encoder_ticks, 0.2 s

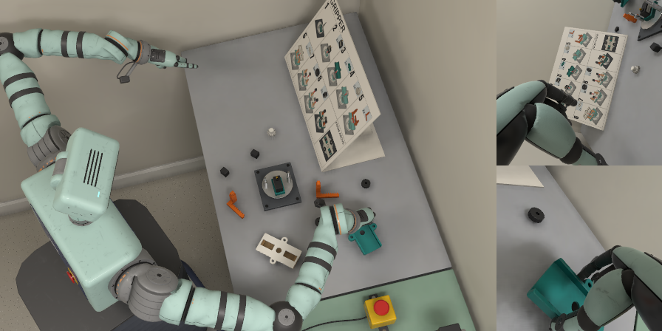R joints 60 61 -52 83 70 -72 71, 627 -327 41, 0 0 -100, 98 -18 0, 36, tips 13 4 105, 13 68 105, 5 38 53. L joints 35 105 -23 127 91 -36 9, 478 301 223, 46 8 -89, -63 73 -26, 61, tips 13 11 103, 13 -89 104, 5 -37 63. Torso joints 245. Base. Camera 74 -784 1838, 21 40 -89, 81 -59 -7
2729,2738,1451,2996,2840,1230,2852,36,13,4,105,13,68,105,5,38,53,2445,3237,1789,3490,3083,1640,2148,61,13,11,103,13,-89,104,5,-37,63,245,0,0,2048

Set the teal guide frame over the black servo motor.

2750,2741,1452,3021,2861,1175,2895,21,14,16,105,14,57,104,5,38,53,2444,3238,1789,3490,3083,1642,2147,61,13,10,103,13,-89,104,5,-37,63,245,0,0,2048
